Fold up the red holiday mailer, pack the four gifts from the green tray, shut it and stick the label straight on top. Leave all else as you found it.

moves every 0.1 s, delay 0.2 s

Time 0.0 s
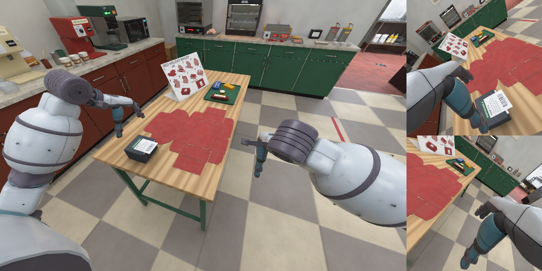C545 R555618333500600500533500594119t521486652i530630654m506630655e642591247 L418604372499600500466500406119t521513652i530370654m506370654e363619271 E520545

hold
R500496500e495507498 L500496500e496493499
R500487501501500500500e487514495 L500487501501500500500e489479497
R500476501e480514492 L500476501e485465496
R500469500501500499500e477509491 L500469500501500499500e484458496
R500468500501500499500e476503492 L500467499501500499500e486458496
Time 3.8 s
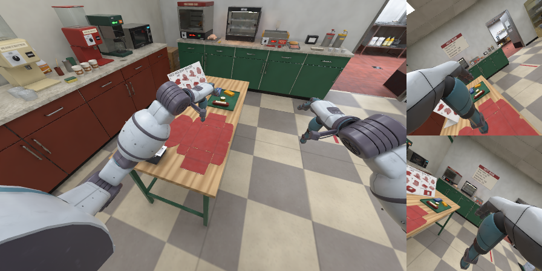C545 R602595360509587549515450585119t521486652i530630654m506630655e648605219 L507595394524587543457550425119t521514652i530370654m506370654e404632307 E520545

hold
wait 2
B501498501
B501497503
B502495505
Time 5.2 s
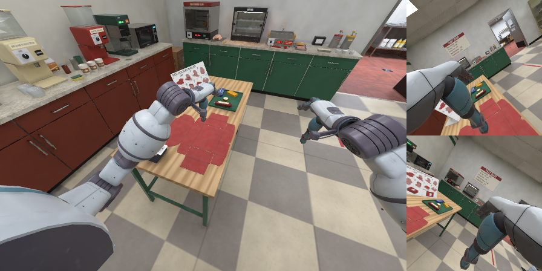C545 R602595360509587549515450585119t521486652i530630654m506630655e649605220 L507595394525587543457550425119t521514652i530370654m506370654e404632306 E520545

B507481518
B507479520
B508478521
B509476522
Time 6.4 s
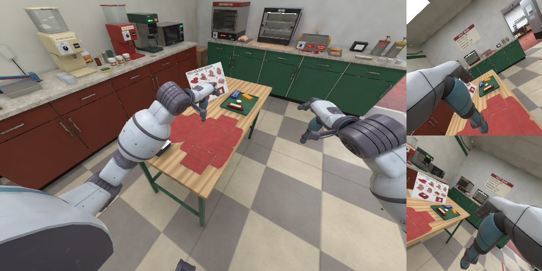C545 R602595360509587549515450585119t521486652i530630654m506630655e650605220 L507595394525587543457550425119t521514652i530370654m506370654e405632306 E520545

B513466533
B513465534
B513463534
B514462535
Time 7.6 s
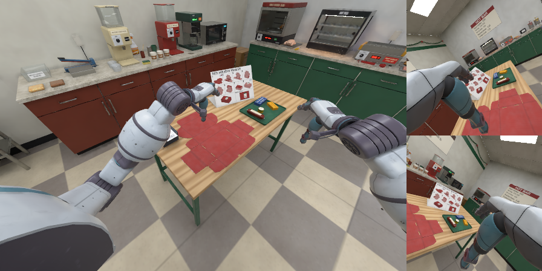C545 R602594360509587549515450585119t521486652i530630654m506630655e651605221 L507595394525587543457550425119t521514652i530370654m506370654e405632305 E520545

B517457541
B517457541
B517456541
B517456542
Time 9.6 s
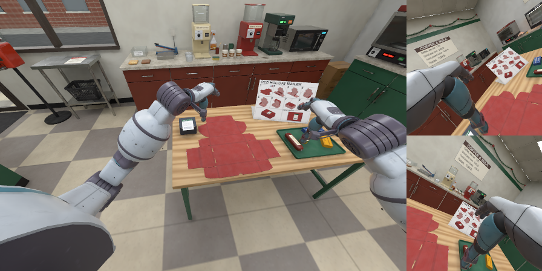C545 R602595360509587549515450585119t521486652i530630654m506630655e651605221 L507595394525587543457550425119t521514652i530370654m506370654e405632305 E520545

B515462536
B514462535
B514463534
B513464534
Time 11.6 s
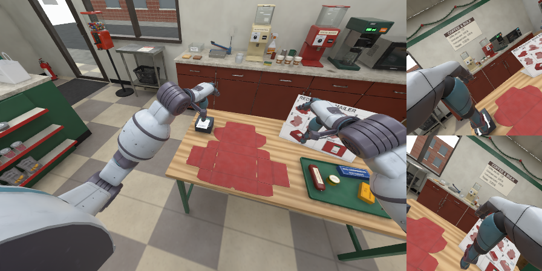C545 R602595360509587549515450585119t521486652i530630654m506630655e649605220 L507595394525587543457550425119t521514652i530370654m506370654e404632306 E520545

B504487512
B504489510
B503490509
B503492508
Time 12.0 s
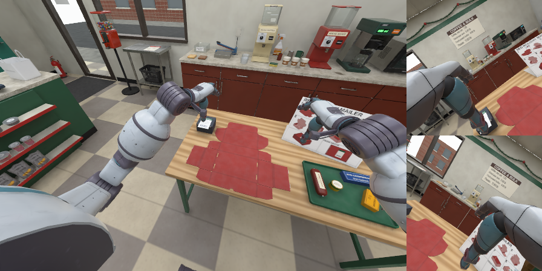C545 R602595360509587549515450585119t521486652i530630654m506630655e649605219 L507595394525587543457550425119t521514652i530370654m506370654e404632306 E520545

B502493506
B502495504
B501497503
hold
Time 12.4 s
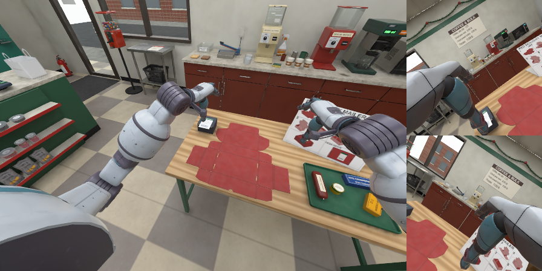C545 R602595360509587549515450585119t521486652i530630654m506630655e649605219 L507595394525587543457550425119t521514652i530370654m506370654e404632306 E520545

hold
hold
hold
hold
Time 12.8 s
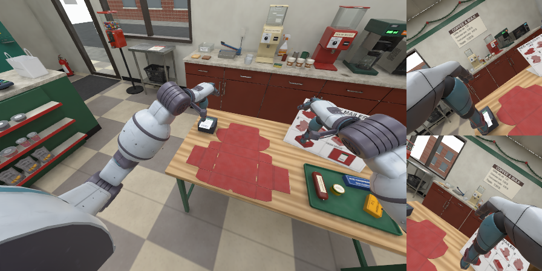C545 R602595360509587549515450585119t521486652i530630654m506630655e649605219 L507595394525587543457550425119t521514652i530370654m506370654e404632307 E520545

E499500
E486505
E461514
E434524
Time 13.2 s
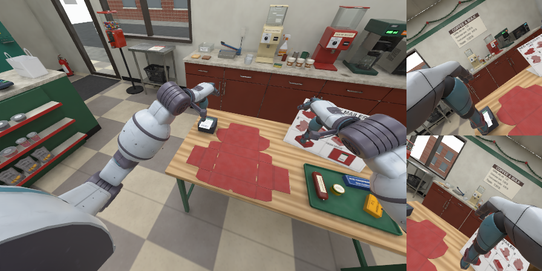C545 R601595360508587549515450585119t521486652i530630654m506630655e648605219 L507595394524587543457550425119t521514652i530370654m506370654e404632306 E520545

E421529
E433525
hold
hold
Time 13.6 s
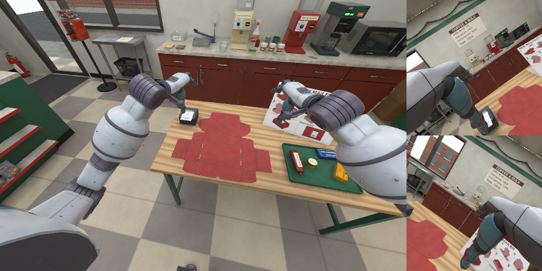C550 R567593381497587550494450586119t521486652i530630654m506630655e646603255 L467593392513587548476550417119t521514652i530370654m506370654e388630282 E506550

hold
hold
hold
hold
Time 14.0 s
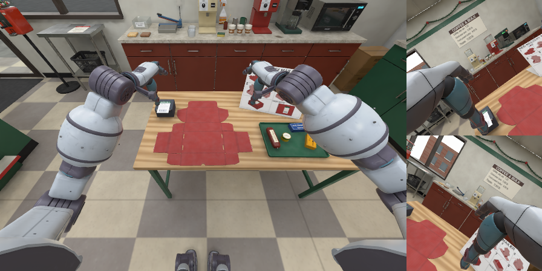C553 R551592388491587549485450585119t521486652i530630654m506630655e643603271 L451592388508587549485550415119t521514652i530370654m506370654e383629271 E500552

hold
Lm500501500
Li497500500m500518500
Li494500500m500550485
Li493500499m502567457
Li494500499m503555442
Lm503527454
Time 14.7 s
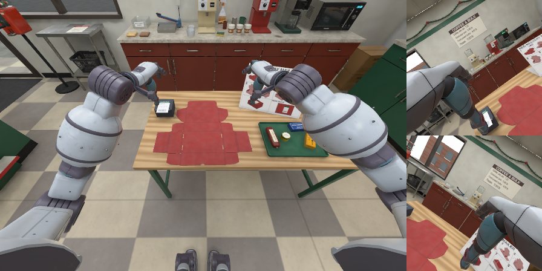C553 R551592388491587549485450585119t521486652i530630654m506630655e643603271 L451592388508587549485550415098t521514652i525371653m506419639e383629271 E500552

Li499500500
hold
Lm500500498
hold
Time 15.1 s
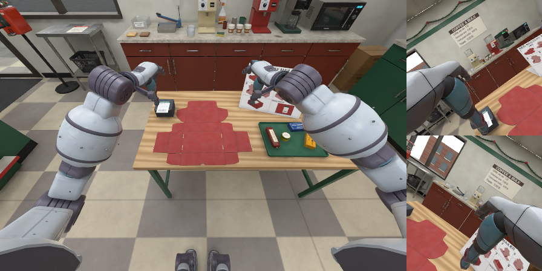C553 R551592388491587549485450585119t521486652i530630654m506630655e643603271 L451592388508587549485550415085t521514652i522371653m509446593e383629271 E500552

Ri499500500m500495500
Ri496500500m500471496
Ri494500499m501438475
Ri493500499m502436452
Rm502457447
Rm502483466
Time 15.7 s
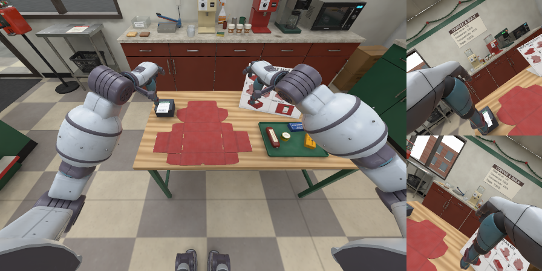C553 R551592388491587549485450585100t521486652i525629653m506584642e643603271 L451592388508587549485550415085t521514652i522371653m509445593e383629271 E500552

Rm501495488
Rm501498493
Rm500499495
R500501501500499500500t500502501i500490502 L500501501500501500500t500498501i500509502
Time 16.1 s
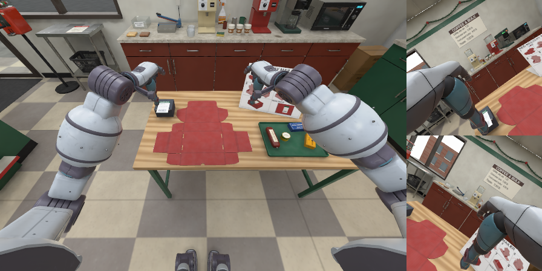C553 R551592388491587549485450585086t521486652i522630653m508555598e643603271 L451592388508587549485550415085t521514652i522371653m509445593e383629271 E500552

R500504502499497499500t500506501i500487502 L500504502499503501500t500494502i500512502
R500509504498493498500t500509501i500485501 L499509504498507502500t500491501i500514501
R499515508497488497500t500511501i500488500 L499515507498512503500t500489501i500512500
R499520511497484496500t500511501i500489500 L499520510497516504500t500489500i500511500
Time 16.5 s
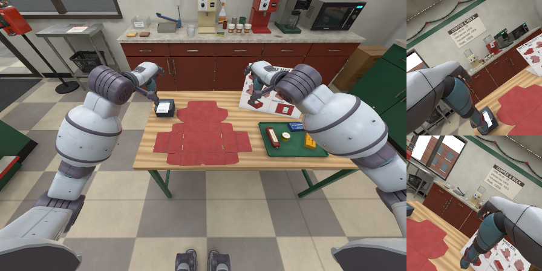C552 R551593388491587548482451585077t521489652i522619654m508554593e644601271 L451593388509587548482549415077t522511653i522381655m509445593e381628271 E500552

R499523512496482496500i500490498 L499523511496518504500t500490499i500511498
R500523511496481496500t500504499i500489492 L499523511496519504500t500489500i500511493
R500523511495481496500t500506499i502490486 L499524510496519504500t500490499i501510487
R500523511496481495500t500509499i503490483 L498523510496519504500t500490495i502509483
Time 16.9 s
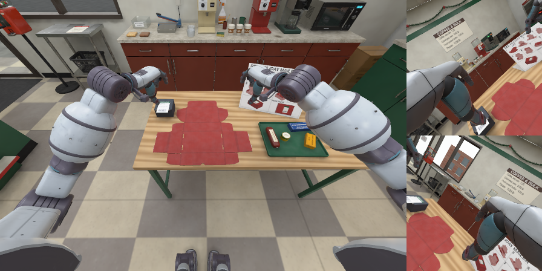C552 R550601392486590542462456581057t522501654i522604653m508554593e648595271 L451601392513590542461543419055t522496653i522396654m509445593e373621270 E500552

R500523511496481495500t500509499i501497492 L498524510496519504500t501489488i501503492
R500524510496481496500t500509494i501497494 L498524510496519504500t502489482i501503493
R500523510495481496500t501510487i500499498 L498524509495519504500t501493487
R500523509495481496500t502511482 L498523509495518504500t501496491
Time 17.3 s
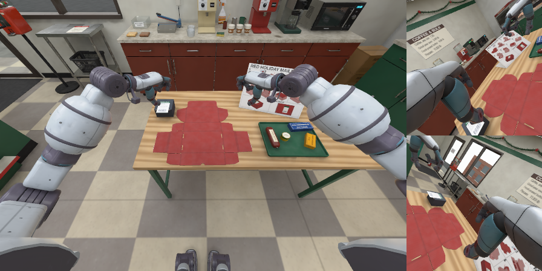C552 R550611396483593533439464571043t522511653i524593637m508554593e648590275 L450611395517593533439536430036t523482646i524406638m509445593e369615274 E500552

R501523509495481496500t501511492i500497499m500500499 L498523509496518504500t500498500i500502500
R501524509496481495500t499497503i500501500 L497524508496518504500t500501501i500501500
R501524508496481495500t500499499i500501500 L497523508496519505500t500500501
R500523508496481495500t500501497i500499499 L497523508496519505500t500499497i500499499
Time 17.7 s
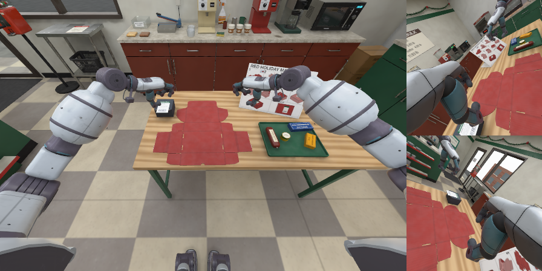C553 R550620399481596522420472554028t524524638i525591635m508554593e643590283 L449620398518596523421528446029t524476635i524408635m509445593e370611280 E500552

R501523508495482495500t501510495i501492498m500500497 L497523508496519505500i500499500
R501525508495482495500t501501496i500500501m500500501e478501526 L497525507496518505500
R501527507496481495500i500503501m500500501 L497527507496518505500
R501531507496481495500t500497496i499505501 L498532507495518505500
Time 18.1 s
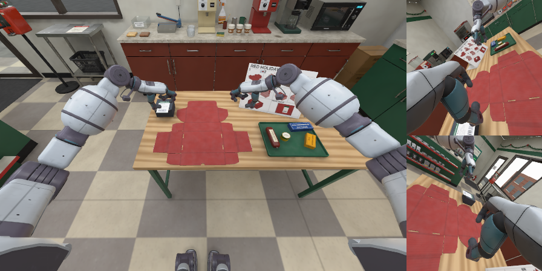C553 R550630402483598512408480533024t523527637i525588634m508554591e635592292 L448630401516598513408520467029t524476633i525408635m509445593e376609289 E500552

R499537507496482495500t500499498 L499537507495518505500
R497545507496484495500 L502544507496516504500
R494552505497488496500 L505551505498512503500
R492554503498492497500e473513513 L508554503499507502500
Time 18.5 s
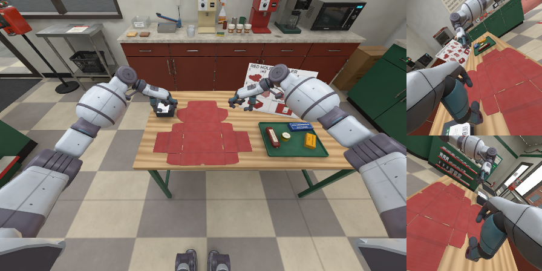C552 R550643404487599503401487508028t524524633i524592635m508554593e623594302 L447643403512599503401512490029t524476633i525408635m509445593e385608299 E500552

R490551501e478514507 L510550500
R490542500e483513503 L510542500
R493531499 L507530499500500501500
R496520499 L504520500
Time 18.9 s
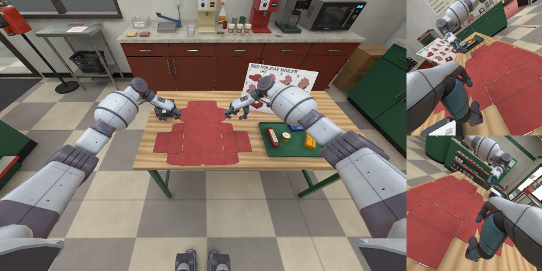C553 R547664405490599499401490499028t524524633i524592635m508554593e614600305 L450664404511599500401511499029t524476633i525408635m509445593e393612300 E500552

R499509500 L502508500
hold
hold
hold
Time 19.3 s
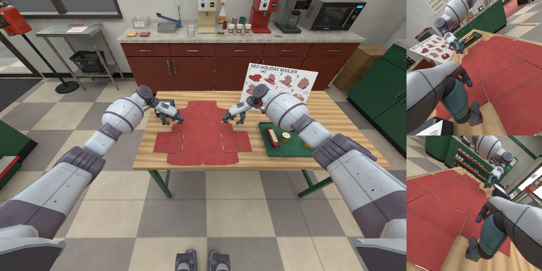C553 R546671405490600500400490499028t524524633i524592635m508554593e611602305 L451671404510600500400510499029t524476633i525408635m509445593e395614301 E500552

hold
R499503501 L500503501
R497507501 L500506501
R495512501 L501512502
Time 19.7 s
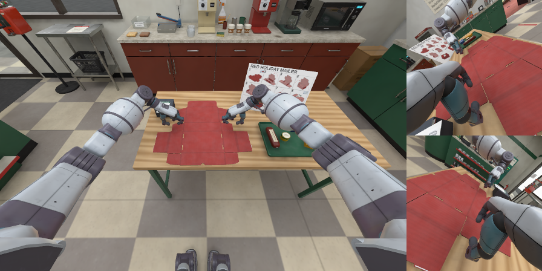C552 R546671405490600500400490499028t524524633i524592635m508554593e611602306 L451671404510600500400510499029t524476633i525408635m509445593e395614301 E500552

R494516502 L501515503
R495516502 L501515503
R496514501 L500512502
R497508500 L500508501
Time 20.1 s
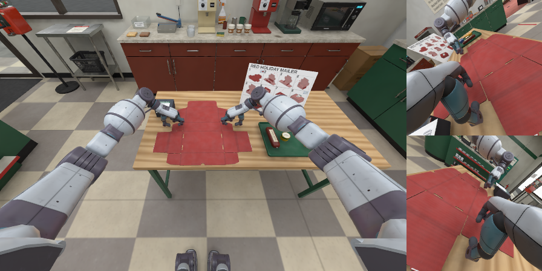C552 R544676405490600500400490499028t524524633i524592635m508554593e608604306 L452676405510600500400510499029t524476633i525408635m509445593e398614302 E500552

R498504500 L500505500
R500502500 L500502500
R501503500 L500502500
hold
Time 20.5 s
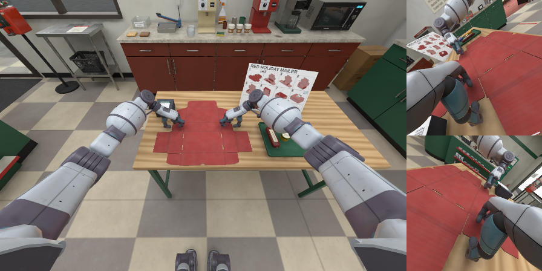C553 R543679406490600500400490499028t524524633i524592635m508554593e606605307 L452679405510600500400510499029t524476633i525408635m509445593e399615302 E500552

R500501500
hold
hold
hold
L500501500
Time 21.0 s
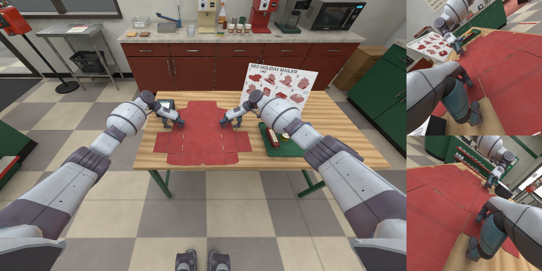C552 R543680406490600500400490499028t524524633i524592635m508554593e606606307 L452680405510600500400510499029t524476633i525408635m509445593e399615302 E500552

R500501500 L500502500
R500502500 L500502500
L500502500
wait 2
R497502500 L503502500
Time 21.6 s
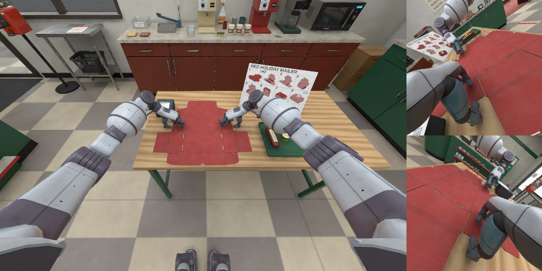C552 R543680406491600500400491499028t524524633i524592635m508554593e606606307 L452680405510600500400510499028t524475633i525408635m509445593e399615302 E500552

R494502500500500500500 L505502500501499500500t501501501
R492501500 L508502500
R491500500t500499501 L508500500
R492493500 L508494500
